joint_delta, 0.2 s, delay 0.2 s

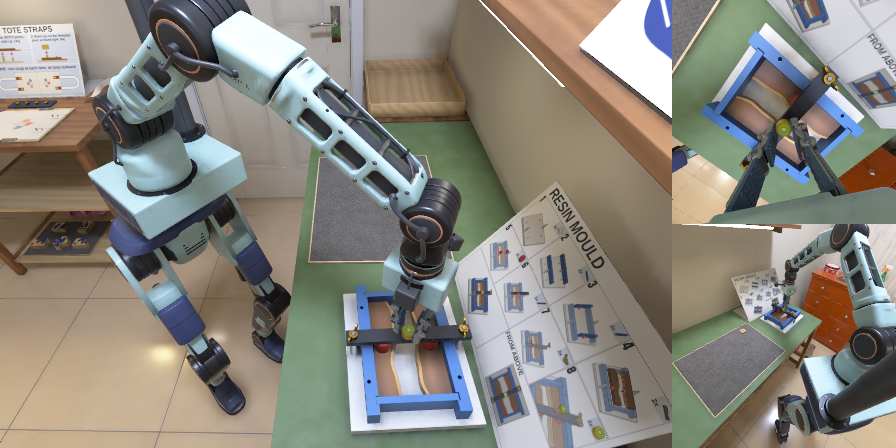R joints -2 52 12 77 -12 52 99, 620 96 109, 0 0 -100, 99 14 0, 24. Torso joints 406. Base. Camera 765 -234 709, -49 52 -70, 76 65 -4

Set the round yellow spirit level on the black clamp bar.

R499504500494500506499514
